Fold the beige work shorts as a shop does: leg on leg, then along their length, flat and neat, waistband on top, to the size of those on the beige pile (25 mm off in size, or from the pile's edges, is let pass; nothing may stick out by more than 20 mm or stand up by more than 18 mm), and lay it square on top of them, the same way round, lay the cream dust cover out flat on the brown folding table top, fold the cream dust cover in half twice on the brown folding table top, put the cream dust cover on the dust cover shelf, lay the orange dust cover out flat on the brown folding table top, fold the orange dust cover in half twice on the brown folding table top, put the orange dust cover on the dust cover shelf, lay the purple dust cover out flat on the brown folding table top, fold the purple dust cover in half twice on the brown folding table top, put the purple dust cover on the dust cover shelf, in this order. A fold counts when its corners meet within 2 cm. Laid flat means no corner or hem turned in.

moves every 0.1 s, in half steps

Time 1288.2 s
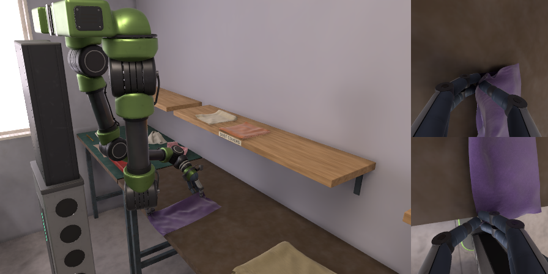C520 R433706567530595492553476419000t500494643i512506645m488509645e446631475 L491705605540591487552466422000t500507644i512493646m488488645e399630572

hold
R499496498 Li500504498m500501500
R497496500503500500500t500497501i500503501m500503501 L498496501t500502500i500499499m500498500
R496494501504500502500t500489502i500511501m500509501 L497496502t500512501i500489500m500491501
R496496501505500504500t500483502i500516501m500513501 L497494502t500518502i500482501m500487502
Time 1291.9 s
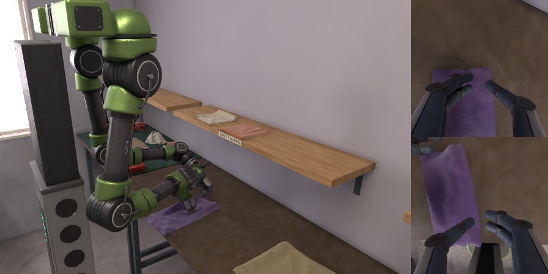C520 R480687543515595528557514419018t500483645i512517646m488517646e430627445 L502694591545590501554474420020t500519645i512482646m488482646e393631564

R590506501512496499500m500501501 L523536501491498494500t500496499i500503499m500503499
R567504503i500501501 L513532501t500501501i500500501m500499501
R547504503506500498500 L504530499i500499500
R537504503504500499500 L499530498
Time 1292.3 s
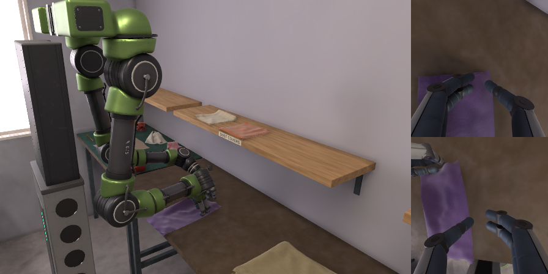C520 R493688544514593533559519421020t500481645i512518647m488518647e432629454 L505700591547588498554470422018t500518645i512483647m488482647e397630566

R535504504504500499500 L499530498t500501500
R534504505504500502500 L497528500
R533504508 L493520507
R531506509503500500500 L488510514
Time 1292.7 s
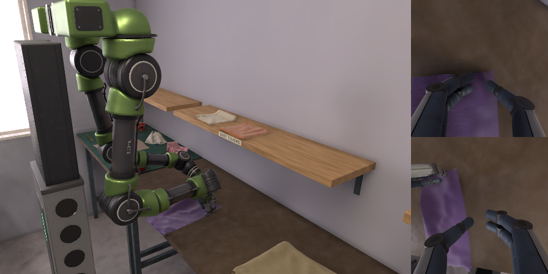C520 R498689545514593535559521422020t500481646i512518647m488518647e435630457 L505705591547588498554470422020t500519645i512482647m488482647e399630567

R529506509504498499500 L482504520
R528506512 L481500521
R527506510504498499500 L479500522
R528506512503498500500 L480498524
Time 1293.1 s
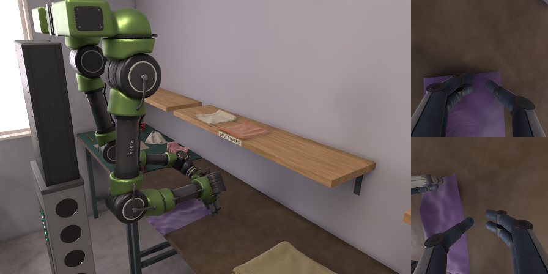C520 R503690547514592537559522423020t500481646i512518647m488518647e438631461 L502705595547588498554469422020t500519645i512482647m488482647e398630567

R530506510503496500500 L480500524
R529506513504496502500 L482498523
R533508518506498501500 L486500518
R535510521507500503500
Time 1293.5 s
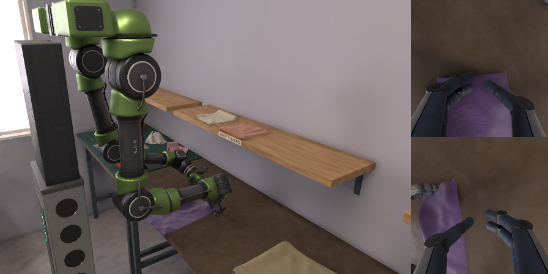C520 R508692549512591539561524424020t500481646i512518647m488518647e442631464 L500705598547588498554469422020t500519645i512482647m488482647e398630567

R539510526508502501500
R540510528508502501500 L497498502
R541510529508502501500
R540508528508500501500
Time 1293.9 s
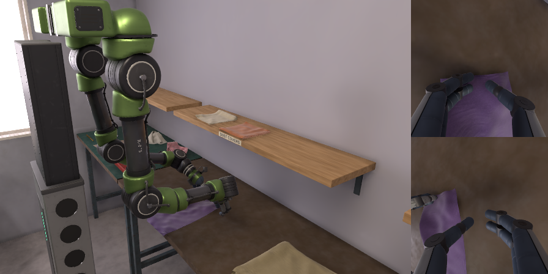C520 R514693554512590543560528425020t500481646i512518647m488518647e448631468 L499705599547588498554470422020t500519645i512482647m488482647e397630568

R527506520
R515502511504500499500
hold
hold
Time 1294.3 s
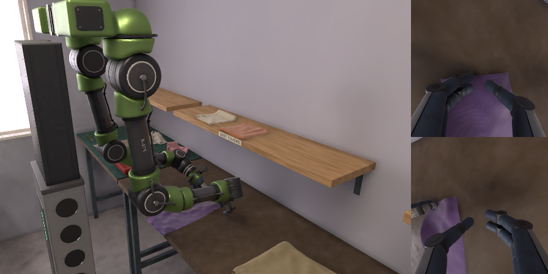C520 R518694556511588545560531426020t500481646i512518647m488518647e452631471 L499705599547588498554470422020t500519645i512482647m488482647e397630568

hold
L499500498
L498502497
L499502496
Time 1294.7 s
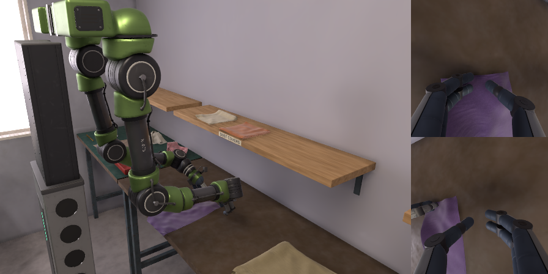C520 R518694556512588546560531426020t500481646i512518647m488518647e452631471 L499705599547588498554470422020t500519645i512482647m488482647e397630568

L496502495
L494502502
L489502508
L485502516
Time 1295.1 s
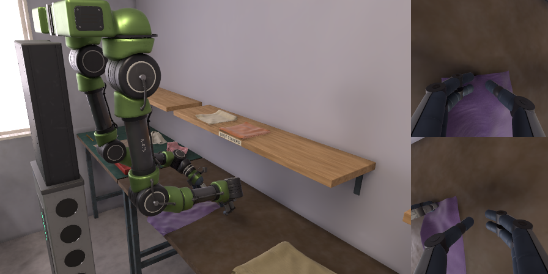C520 R518694556512588546560531426020t500481646i512518647m488518647e452631471 L499706599547588498554470422019t500519645i512482647m488483646e397630567

L483500517m500498500
L482500520
L482498520
L482498520m500497501
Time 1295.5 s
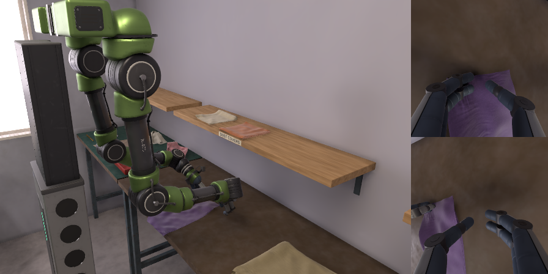C520 R518694556512588546560531426020t500481646i512518647m488518647e452631471 L496706602547588498554469422019t500519645i512482647m488484646e397630568

L484498519m500496501
L488500514
hold
Lm500496501
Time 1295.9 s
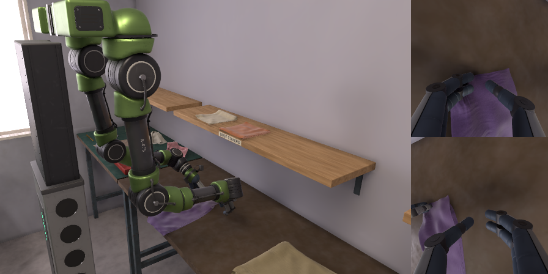C520 R518694556512588546560531426020t500481646i512518647m488518647e452631471 L494706605547588498554469422019t500519645i512482647m488483646e397630568

hold
hold
R493502510501500502500t500501500i500499500m500499500 L497490500t500498500i500501500m500499501
R486504522t500504499i500496499m500496499 L496480498t500496499i500503499m500501500
R479506532502500503500t500503500i500496500m500496500 L494472499t500497500i500503500m500502500
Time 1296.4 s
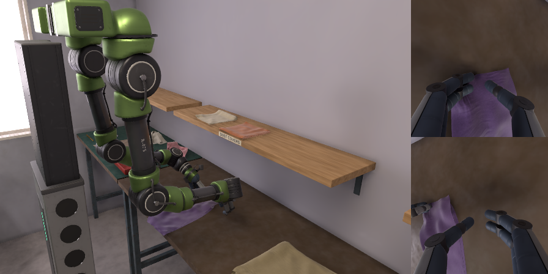C520 R517695558511588546559531426018t500482645i512517647m488517647e452631471 L494705605547588498554470422018t500517645i512483646m488483646e396630568

R476506535t500504499i500497499m500497499 L494470499t500497499i500502499
R474506536504500502500t500508497i500493498m500494498 L494468499t500493497i500506498m500506498
R475506538t500502500i500498500m500499500 L494468499t500499500i500501500m500501500
R475506538504500502500t500504499i500496499m500496499 L494468499t500496499i500503500m500503499
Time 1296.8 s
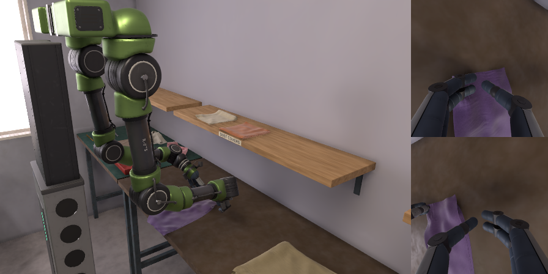C520 R514696563510588547559533426006t500489644i512511645m488512645e453631472 L493700605547588498554470422008t500512643i512487645m488487645e394631567

R474508539t500496502i500503501m500502501 L492470499t500503502i500499501m500499501
R464514553 L473474500t500498500i500502500m500502500
R455520564i500503501m500502501 L454482504t500503501i500499501m500499501
R463516554 L456488504t500502501
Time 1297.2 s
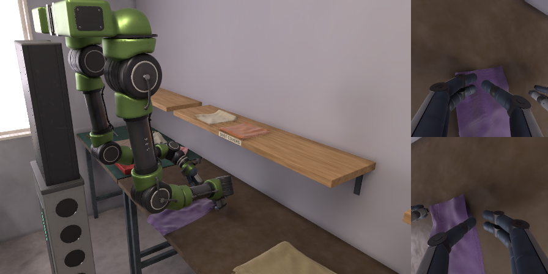C520 R509698571509587548559534426011t500485645i512514646m488514646e454631474 L490696605547588498554470422008t500513645i512487646m488487646e392631564

R475510533
hold
hold
hold
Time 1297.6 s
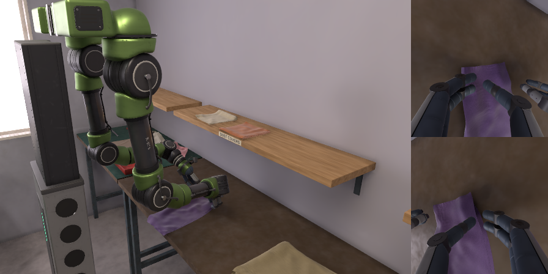C520 R506699576509587548559534426012t500485645i512514646m488514646e455631476 L487696606547588498554469422011t500515646i512486647m488486646e390631563

hold
L519506491
L538514485
L555520477
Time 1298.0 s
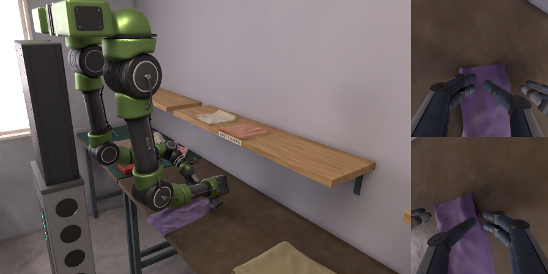C520 R506699576509587548559534427012t500485645i512514646m488514646e455631476 L489697605547588498554470422011t500515646i512486647m488486646e391631564

L560522477
L543524481
L526524488
L510526493
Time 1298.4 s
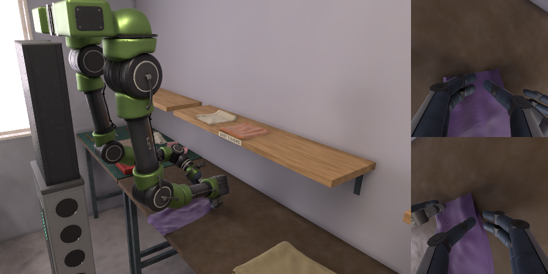C520 R506699576509587548559534427012t500485645i512514646m488514646e455631476 L497701602546589498554470422011t500515646i512486647m488486646e395631567

L502526496
L500526497
L499526498
L495520504
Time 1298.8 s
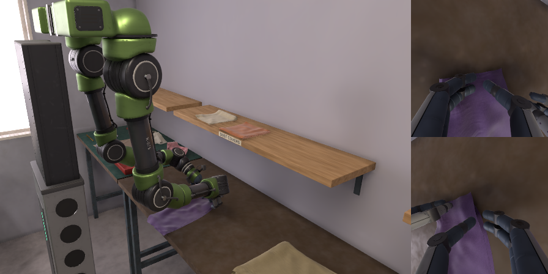C520 R506699576509587548559534427012t500485645i512514646m488514646e455631476 L497705602547588498554469422011t500515646i512486647m488486646e397630568

L489510508
L484502512
L481500514
L479500515
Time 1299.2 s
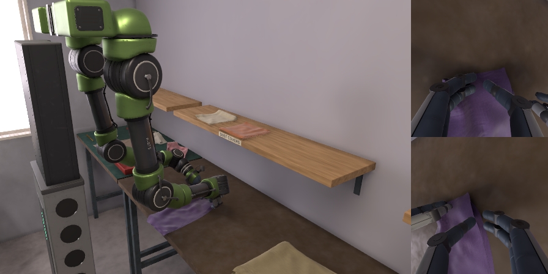C520 R506699576509587548559534427012t500485645i512514646m488514646e455631476 L495706603547588498554469422011t500515646i512486647m488487646e397630568

L479500515
L479498515m500498501
L479498515
L479498515
